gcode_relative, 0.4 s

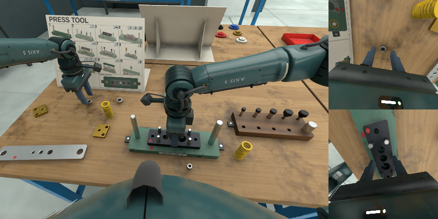R 372 -63 907, 0 0 -100, 98 -18 0, 50. L 596 270 891, 0 0 -100, -98 18 0, 42. Base. Head -5 48. Camera 108 -7 1326, 67 -6 -74, -9 -100 0

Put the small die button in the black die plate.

T1 G91 G1 X-45.9 Y-19.5 Z38.2 A0.0 B0.0 C0.0 S37.9
